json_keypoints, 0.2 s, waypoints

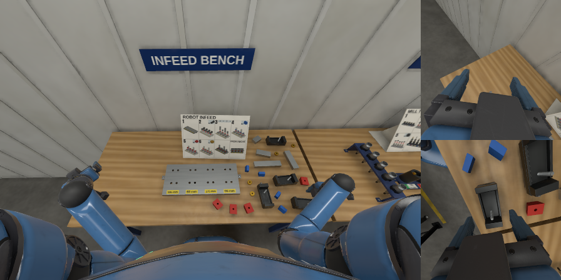R 323 -527 104, 0 0 -100, 99 -12 0, 80. L 393 507 325, 58 55 -60, 71 -70 5, 94. Base. Camera 105 -2 911, 61 -2 -80, -3 -100 0
{"right": {"points": [323.3, -526.2, 223.7, 273.5, -520.7, 103.7, 372.8, -532.4, 103.6]}, "left": {"points": [322.7, 441.7, 396.5, 433.4, 467.5, 327.7, 352.4, 547.5, 321.8]}, "base": [0.0, 0.0, 0.000]}

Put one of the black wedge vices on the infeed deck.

{"right": {"points": [323.3, -526.7, 209.9, 273.5, -521.1, 89.9, 372.8, -532.9, 89.8]}, "left": {"points": [322.5, 441.5, 396.7, 433.2, 467.3, 327.8, 352.2, 547.3, 322.0]}, "base": [-0.2, -0.1, 0.000]}
